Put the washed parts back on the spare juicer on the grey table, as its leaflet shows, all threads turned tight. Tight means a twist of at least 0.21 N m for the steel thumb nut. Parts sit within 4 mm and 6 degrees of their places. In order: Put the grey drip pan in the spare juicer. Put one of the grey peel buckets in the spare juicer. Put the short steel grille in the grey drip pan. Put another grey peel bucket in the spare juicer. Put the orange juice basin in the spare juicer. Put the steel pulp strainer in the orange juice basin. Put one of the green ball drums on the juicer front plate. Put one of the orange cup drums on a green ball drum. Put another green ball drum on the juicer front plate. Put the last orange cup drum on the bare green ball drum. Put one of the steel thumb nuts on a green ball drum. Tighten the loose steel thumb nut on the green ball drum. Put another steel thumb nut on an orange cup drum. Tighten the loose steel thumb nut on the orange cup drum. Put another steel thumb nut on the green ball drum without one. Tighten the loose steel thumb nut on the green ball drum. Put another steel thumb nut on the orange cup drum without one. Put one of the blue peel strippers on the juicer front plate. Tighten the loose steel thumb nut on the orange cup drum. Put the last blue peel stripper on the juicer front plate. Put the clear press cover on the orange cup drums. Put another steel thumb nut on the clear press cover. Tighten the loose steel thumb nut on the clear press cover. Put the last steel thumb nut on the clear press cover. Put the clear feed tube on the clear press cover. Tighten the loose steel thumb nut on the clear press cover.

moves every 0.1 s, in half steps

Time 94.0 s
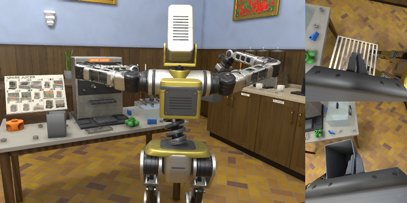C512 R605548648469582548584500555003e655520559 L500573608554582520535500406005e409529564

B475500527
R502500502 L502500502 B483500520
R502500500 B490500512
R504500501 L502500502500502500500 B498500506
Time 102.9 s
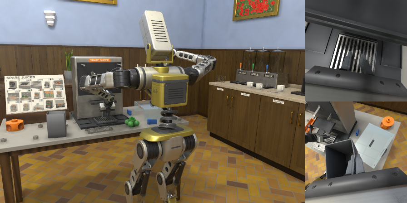C512 R513548720449582525544500590003e600520669 L410625689474582551589500546026e403550600

L519458464
L522456459
L519464464
L514474474
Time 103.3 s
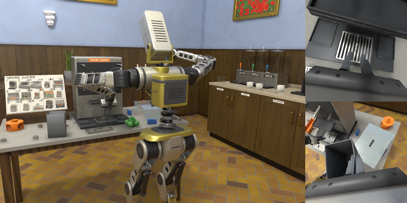C512 R513548720449582525544500590003e600520669 L414617681473582551589500546026e398546594

L508486485
hold
hold
hold
L486496484498490498508e495490493
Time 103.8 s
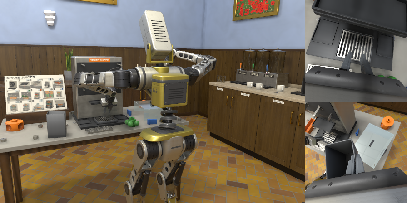C512 R513548720449582525544500590003e600520669 L415615680473582551589500546026e397545593

L469488465497478495500
L446478441493466493500
L431470423491454493500
L424466414493448493500e474474444
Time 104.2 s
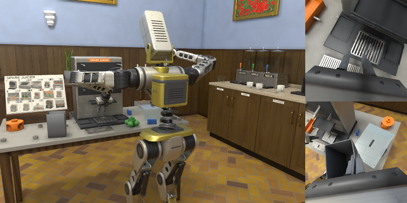C512 R512548720449582525544500590003e600520669 L404611668466585539574499567034e393541585

L422466412493446493500
L420466411495446495500
L420464411494446499500
L422464410496444501500
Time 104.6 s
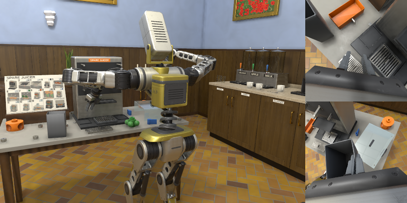C512 R512548720449582525544500590003e600520669 L387603648457588520542500591034e388537571

L422464410497444504500e491486448
L420464411497446506500e494480447
L422464412499446508500
L424466412498446512500
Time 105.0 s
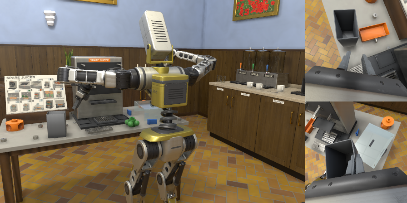C512 R513548720449582525544500590003e600520669 L370595629449586499501501600034e387534559

L425470416500450512500
L435490432501462510500
L447510452499474508500
L463522474
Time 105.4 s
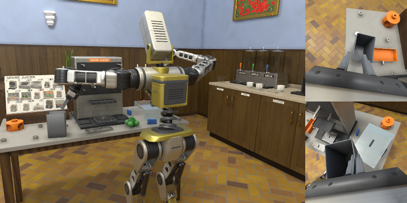C512 R513548720449582525544500590003e600520669 L355593613446582484471500596034e387535551

L479524491500496502500
L492516497
hold
hold
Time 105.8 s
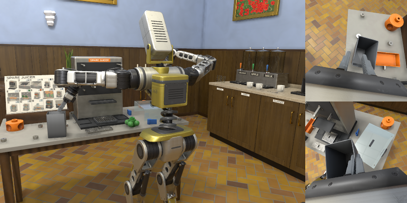C512 R513548720449582525544500590003e600520669 L353596612445582482469500595034e387536551

L496506499500502500500
L492514497
L487524494500502500500
L483530493500504500500e498504498
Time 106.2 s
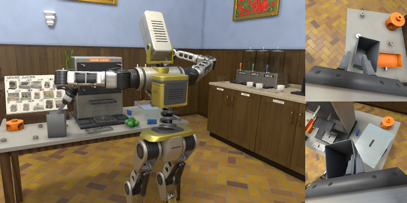C512 R513548720449582525544500590003e600520669 L350600611445582483471500596034e387537551

L483530493e498502498
L485528494500502500500e500504498
L487524494500502500500e500506500
L490520497
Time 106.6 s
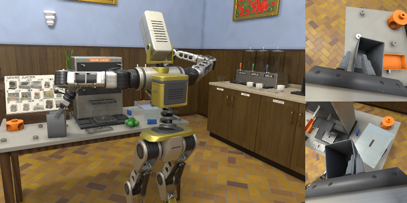C512 R513548720449582525544500590003e600520669 L347606610445582484473500596034e387538551

L492514497
L494510499
hold
hold
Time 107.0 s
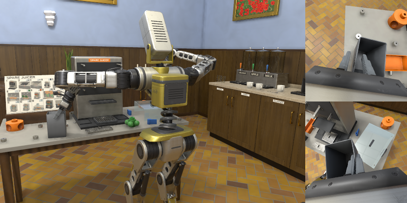C512 R513548720449582525544500590003e600520669 L346608610445582484473500596034e387539551

L500500500500500500466
hold
hold
hold
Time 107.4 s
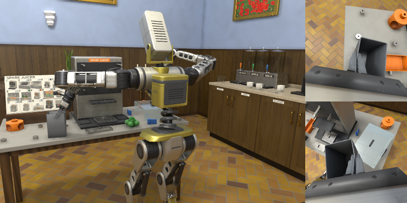C512 R512548720449582525544500590003e600520669 L346608610445582484473500596003e387539551

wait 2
L500488498
L500474500
L502448502502502500500
L505426507502506500500
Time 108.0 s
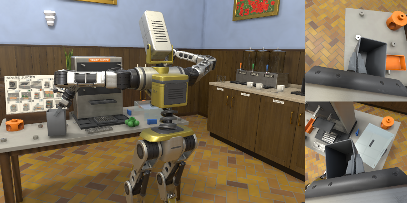C512 R512548720449582525544500590003e600520669 L346602610445582485473500596003e387537550

L515420520499522494500
L529428539498538490500
L540442556500556488500
L549458568500568488500e501484496
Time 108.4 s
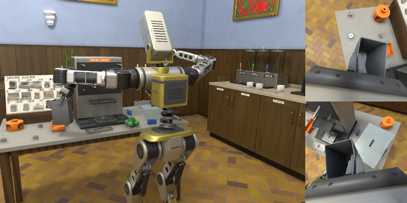C512 R512548720449582525544500590003e600520669 L352587618449586499501502600003e387534547

L551482578501574492500e500490502
L552508587505574495500e500494516
L549528590504574499500
L547536592508574503500
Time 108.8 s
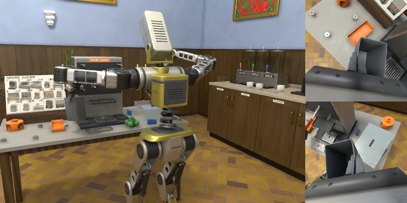C512 R513549720449582525544500590003e600520669 L363587636460588527555500584003e387533550

L545540592509572507500
L538538586511564510500
L519528578509544507500
L500520569505526505500
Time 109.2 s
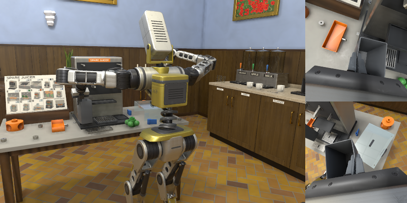C512 R512548720449582525544500590003e600520669 L371595655472583548586500551003e387536558

L485512562502512502500
L475508557e508504558
L472506554e508502558
L474506551e512504556
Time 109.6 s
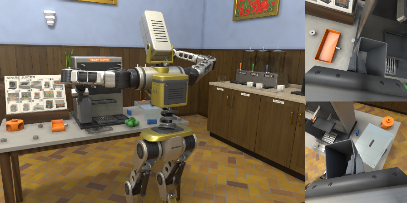C512 R512548720449582525544500590003e600520669 L366597669474583550589500546003e388537571

L480504539e511508546
L488502527e508502529
L494502513
hold
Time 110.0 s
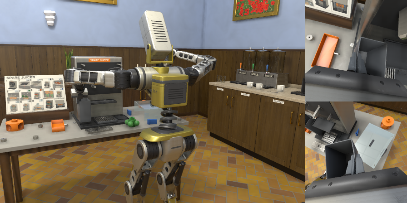C512 R513548720449582525544500590003e600520669 L363598675474583550589500546003e390538578

hold
hold
hold
L498500502500500498500
L495502505501500496500
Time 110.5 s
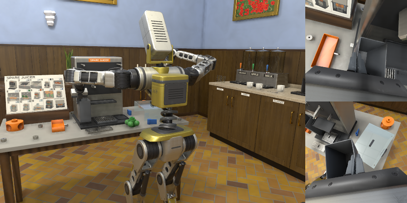C512 R512548720449582525544500590003e600520669 L363598675474583550589500546003e390538578

L493504509499500494500
L492506513497500492500
L492506515499498490500
L492506513499498492500
